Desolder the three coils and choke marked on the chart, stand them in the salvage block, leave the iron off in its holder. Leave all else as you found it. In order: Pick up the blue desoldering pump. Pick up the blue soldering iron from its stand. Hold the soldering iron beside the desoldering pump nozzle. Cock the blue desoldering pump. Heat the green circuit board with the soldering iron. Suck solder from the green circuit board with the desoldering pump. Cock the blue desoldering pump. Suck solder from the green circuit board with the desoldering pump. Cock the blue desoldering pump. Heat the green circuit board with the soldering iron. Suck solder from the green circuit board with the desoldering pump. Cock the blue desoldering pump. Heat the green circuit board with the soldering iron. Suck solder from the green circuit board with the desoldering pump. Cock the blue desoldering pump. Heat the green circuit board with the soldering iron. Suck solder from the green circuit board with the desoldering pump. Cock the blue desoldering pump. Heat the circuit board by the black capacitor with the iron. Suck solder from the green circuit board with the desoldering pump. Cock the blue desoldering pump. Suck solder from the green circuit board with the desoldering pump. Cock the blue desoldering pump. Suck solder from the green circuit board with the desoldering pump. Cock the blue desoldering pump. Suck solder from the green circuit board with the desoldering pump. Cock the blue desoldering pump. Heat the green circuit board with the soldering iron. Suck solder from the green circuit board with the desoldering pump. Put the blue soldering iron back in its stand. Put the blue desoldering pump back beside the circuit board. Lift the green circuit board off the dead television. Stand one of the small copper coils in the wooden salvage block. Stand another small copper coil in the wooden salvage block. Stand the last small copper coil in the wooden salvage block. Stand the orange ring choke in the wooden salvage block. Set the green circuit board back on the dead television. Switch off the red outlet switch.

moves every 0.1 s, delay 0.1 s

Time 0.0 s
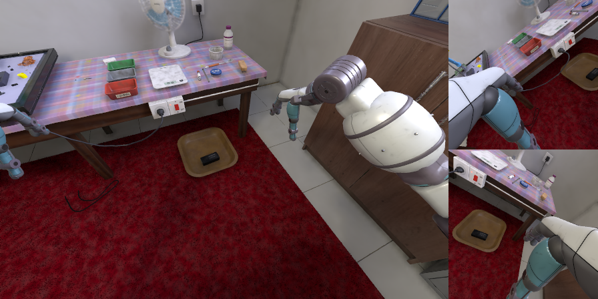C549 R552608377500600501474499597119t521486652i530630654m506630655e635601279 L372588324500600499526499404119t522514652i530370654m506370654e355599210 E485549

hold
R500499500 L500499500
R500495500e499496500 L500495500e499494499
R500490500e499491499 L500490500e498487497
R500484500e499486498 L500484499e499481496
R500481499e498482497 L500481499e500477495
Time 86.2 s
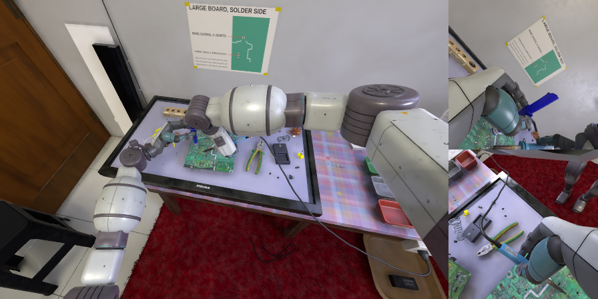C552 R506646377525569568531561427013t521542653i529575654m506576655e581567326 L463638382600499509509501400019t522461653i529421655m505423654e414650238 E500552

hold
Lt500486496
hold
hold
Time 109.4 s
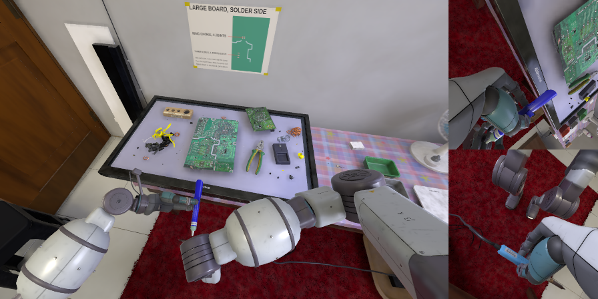C552 R490692280511575566490567426013t520542652i530574654m506576655e585615298 L471667312600500495499402479016t521459652i530419654m505425654e373632202 E500552

R496529511e498506496 L519522490
R499512520500499501500e503496503 L518520494
R500501528e505489508 L513519497
R501500528t504529488m501489496e505489508 L507516500
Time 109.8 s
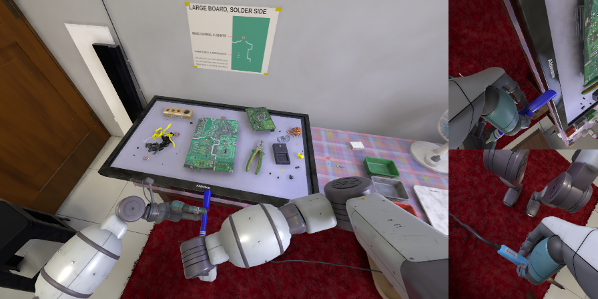C552 R488702285510575565489566426013t520542652i530574654m506576655e584615298 L478676309600500494499402482016t521459652i530419654m505425654e378635201 E500552

R501500519e504493505 L502510501
R501500508500500501500e503497502
R500499500
L500499499
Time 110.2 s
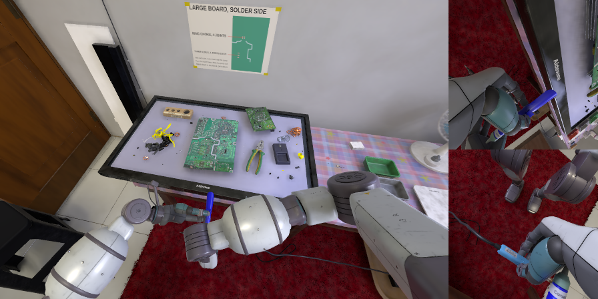C552 R488702292510575565489566426013t520542652i530574654m506576655e585613299 L479679309600500494499402482016t521459652i530419654m505425654e379636202 E500552

hold
hold
R500500501 L500500501499499500500
R500500508 L500502502498498500500
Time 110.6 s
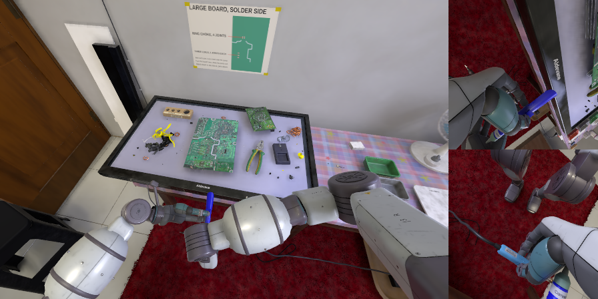C552 R488701292509575565489566426013t520542652i530574654m506576655e585613299 L479679309600500494499402482016t521459652i530419654m505425654e379636202 E500552

R500500516 L500503504498497500500
R501500519t505529489 L500502505
R501500517 L500501505
R500500514 L501500506
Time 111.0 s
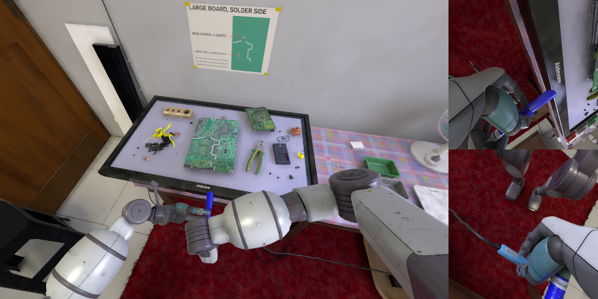C552 R488702297510575565489566426013t521542653i530574654m506576655e586611301 L479680310600500497500401484016t521459652i530419654m505425654e380637202 E500552

R500499513 L501500507
R500499515 L501500509
R501500518 L501499512
R501501521 L501499515
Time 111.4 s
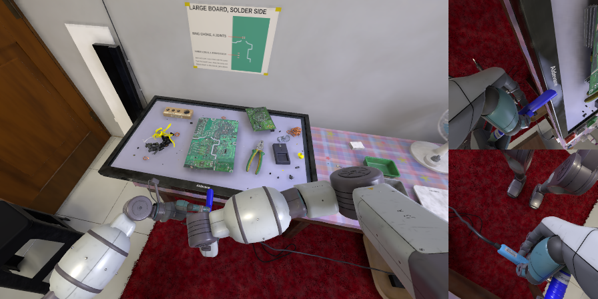C552 R488701302509574567489567427013t521542653i530574654m506576655e586610302 L479680314600500497500401484016t521459652i530419654m505425654e381638206 E500552

R501501523 L501498516
R501501523 L501498515
R501501522 L501499514
R501501520 L501499511
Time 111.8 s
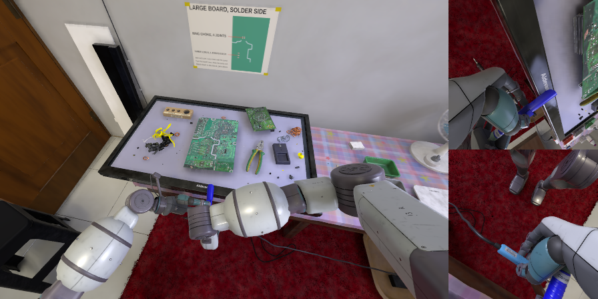C552 R488701308509573568490568428013t521542653i530574654m506576655e586608304 L480680320600500497500401484016t521458652i530419654m505424654e382639211 E500552

R502501519 L501499509
R502501516
R502501514
Lt501490497i500511497
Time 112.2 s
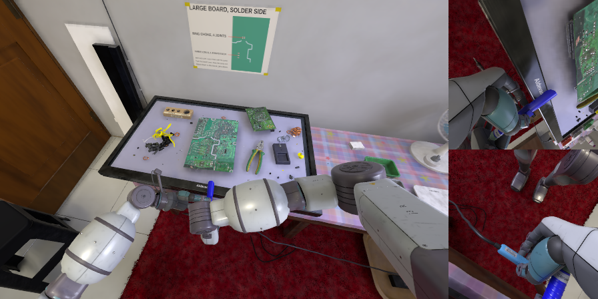C552 R488701312508572569490569429013t521542653i530574654m506576655e586608304 L480680323600501497500401484016t521458652i530418654m505424654e383639213 E500552

hold
hold
L501500501495500499500t501492498i500508498m501504498
L501500502491500500500t500497499i500503499m500501499
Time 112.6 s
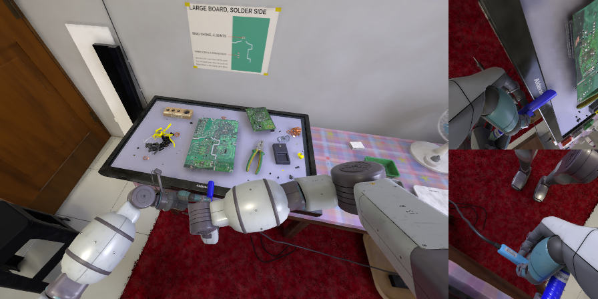C552 R488701312508571570490570429013t521542653i530574654m506576655e586608304 L480680323600501497500401484016t521458652i530418654m505424654e383639213 E500552

L501501503489500500500t500501500i500499500m499500500
L501501503489500500500m499500500
Lt502500500i499500500
L501501502497500500500t502500500i499500500m501500500
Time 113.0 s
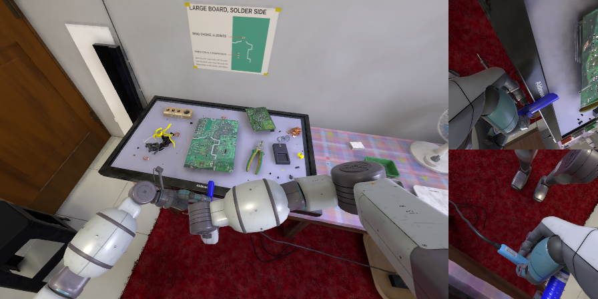C552 R488701312508571570490570429013t521542653i530574654m506576655e586608304 L480680323600500497500400499021t518460652i530416655m505422654e383639218 E500552

Lt502502500i500498500m501499500
Lt503502500m501498500
L500501501
Lt502503501i500504500m500501500
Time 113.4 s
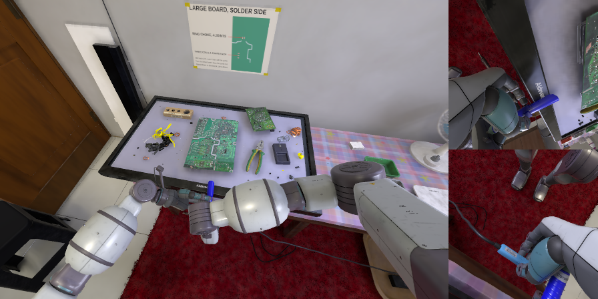C552 R488701312508571570490570429013t521542653i530574654m506576655e586608304 L480680324600500497500400499025t521463652i530414655m506420655e383639218 E500552

L500501501i500505500m500501500
Lt500502501i500505500
Lt500498499i500502499m500501499
Lt500496499
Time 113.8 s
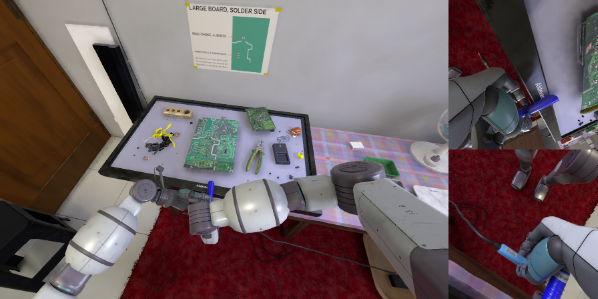C552 R488701312508571570490570429013t521542653i530574654m506576655e586608304 L480680324600500497500400500026t522465653i530417655m506420655e383639218 E500552

Lt500496499i500502499m500502499
Lm500502500
hold
hold
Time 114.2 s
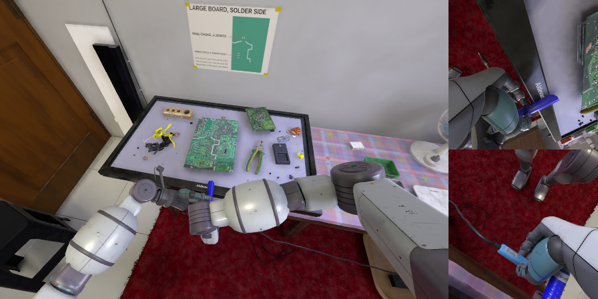C552 R488701312508571570490570429013t521542653i530574654m506576655e586608304 L480680324600500497500400499023t522463653i530416654m506421654e383639218 E500552

hold
hold
hold
L500501502
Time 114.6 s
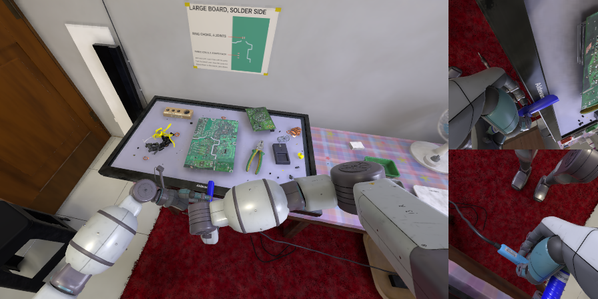C552 R488701312508571570490570429013t521542653i530574654m506576655e586608304 L480680324600500497500400499023t522463653i530416654m506421654e383639218 E500552

hold
hold
hold
R502502501
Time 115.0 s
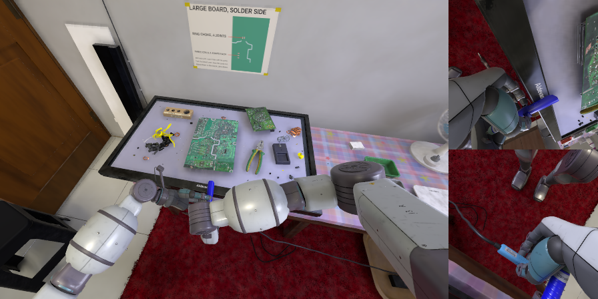C552 R488701312508571570490570429013t521542653i530574654m506576655e586608304 L480680324600500497500400499023t521463653i530417654m506421654e383639218 E500552

R501501490 L500501500
R501502481 L500500499
R500501472e500505496 L500500498
R499500463 L500498499
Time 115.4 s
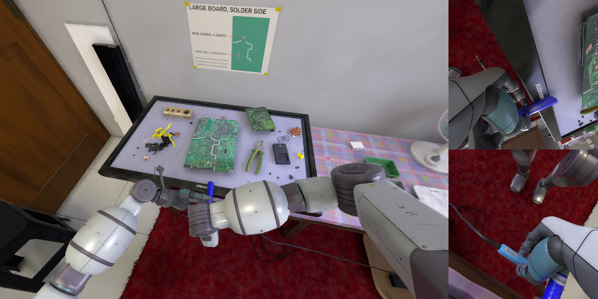C552 R488701308509573567490568427013t521542653i530574654m506576655e586609303 L480680323600500497500400500023t521463653i530417654m506421654e383639217 E500552

R500497459 L499495499
R507489461 L497483500
R515477469500500499500 L495472501
R522465484500499497500 L493466504502500500500
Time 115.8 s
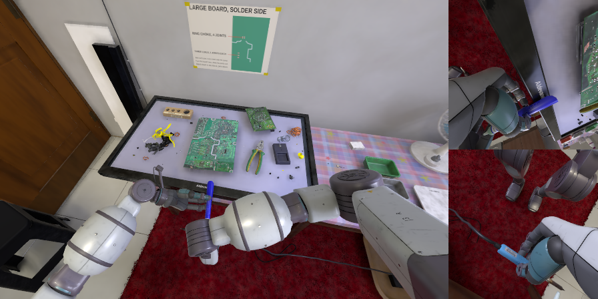C552 R489700293509575565489566426013t521542653i530574654m506576655e587612300 L480678323600500497500400500023t521463653i530417654m506421654e382638217 E500552

R526458499500498495500 L492467506504500500500
R528454510500497493500 L490470511510500500500
R529453513499497493500e517467516 L489472515516499500500t502497500
R529452514500497493500 L489474517520499500500
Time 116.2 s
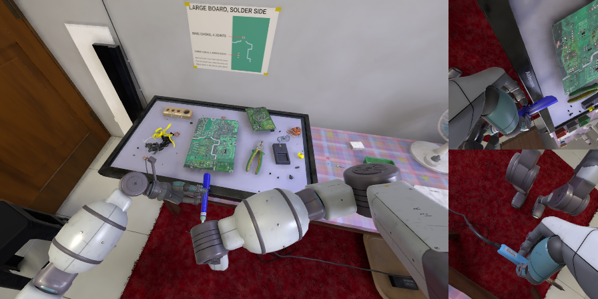C552 R500682290512574566496566425013t521542653i530574654m506576655e596602304 L475663326600501498501401490023t521463653i530417654m506421654e376635217 E500552

R530452514500498493500 L489474519521499500500
R529453514500498492500 L489474520521499500500
R527455517500497492500 L489475520520498500500
R522460523500497493500 L489476519520498500500
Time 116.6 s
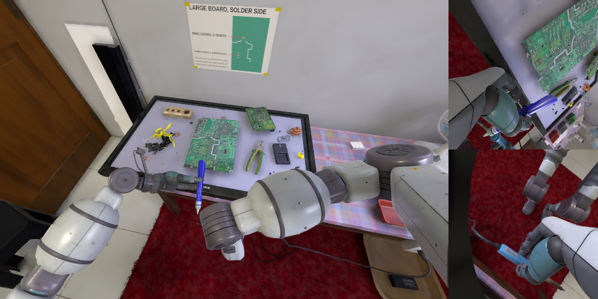C552 R512663296516574566505566425013t521542653i530574654m506576655e604588308 L471653334600502499501408462023t522462653i530417654m506422654e375634216 E500552

R517467531500498493500 L489477520520498500500
R509476542501498493500 L490479522520498500500
R503483550501498494500 L492483524520498500500
R498488555500498494500 L493487526521498500500
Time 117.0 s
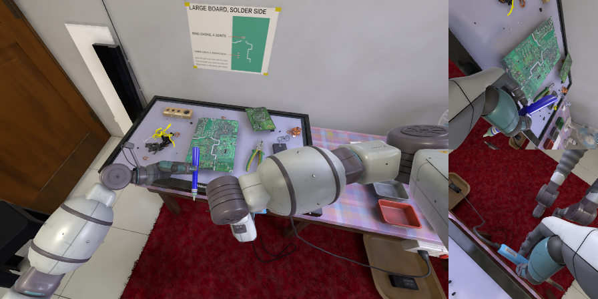C552 R518651309519572566513565425013t521542653i530574654m506576655e606578312 L467644343600503502503422438023t522462653i530417654m506422654e377636216 E500552

R497490556500498495500e489478514 L494489528521498500500
R496490557500498495500 L496492530520498500500
R496490557501498495500 L497493531520498500500
R496490556500497495500 L497495531520498500500
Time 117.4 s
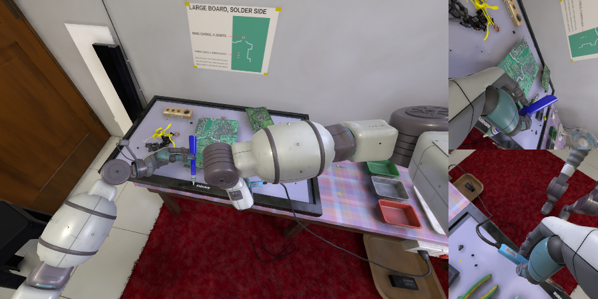C552 R517647331523571566520563425013t521542653i530574654m506576655e601570318 L465640354600503504505443418023t522463653i530417654m506422654e384640220 E500552

R496491556501497495500 L497495532520498500500
R496490556501497495500 L497495532520498500500
R496491556501498496500e480485512 L497495532521497500500
R493494552500498496500e478487512 L497496531521497500500
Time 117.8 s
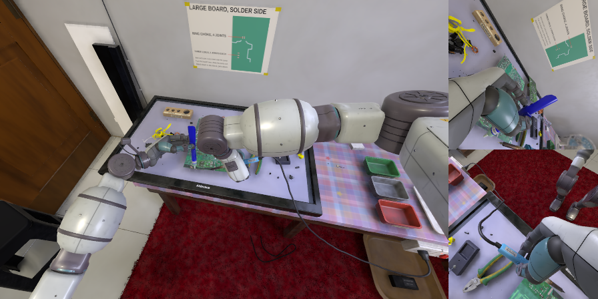C552 R516643354526570567527561426013t522542653i530575654m506575655e594564322 L464638367600502506506468405023t522463653i530417654m506422654e394644227 E500552

R490499546501498496500e475492511 L498496530520498500500
R484507534 L498499527518498501500
R480512525 L498502524515498501500
R476517518 L499512514509499500500
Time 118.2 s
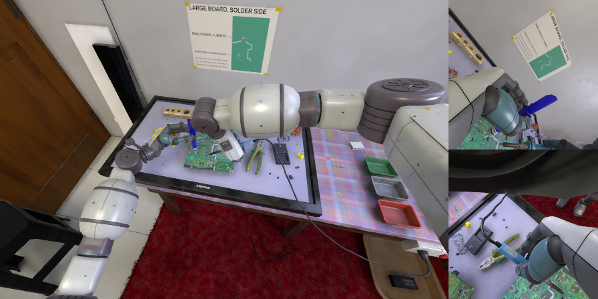C552 R512643370528569567530560426013t522542653i530575654m506575655e586563325 L463637378600500508508492401023t522463653i530417654m506422654e404647234 E500552

R477517514 L499517506
R484512508 L500514501
Rt502530488i499482493 L499505500
hold
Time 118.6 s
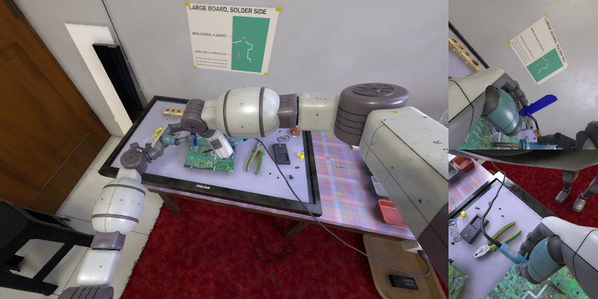C552 R504649376528568568531560426013t522542653i530575654m506575655e576567327 L463642382600499509509500400023t522463653i530417654m506422654e411649238 E500552

hold
R500500500500499500500
hold
hold
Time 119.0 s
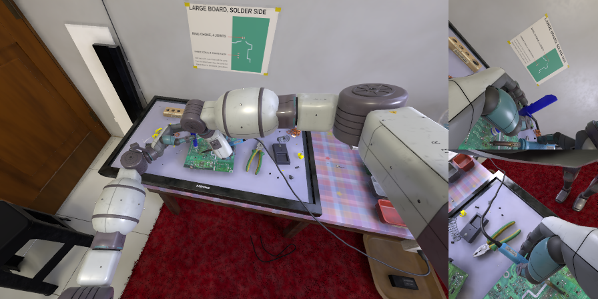C552 R504649376527568568531561427013t522542653i530575654m506575655e576567327 L462642382600500509509500400023t522463653i530417654m506422654e411649238 E500552

hold
hold
Lt500497499m500502499
L500499499
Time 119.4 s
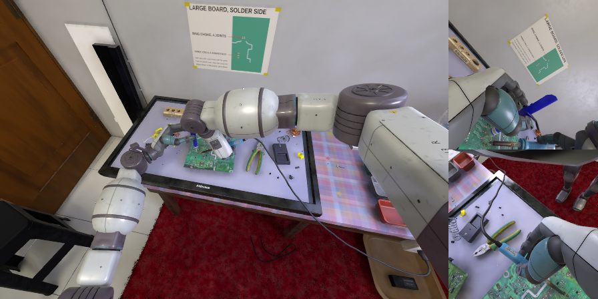C552 R504649376527568568531561427013t522542653i530575654m506575655e576567327 L462642382600500509509500400023t522463653i530417654m506422654e411649238 E500552

Rt501529489i500481493
hold
hold
hold
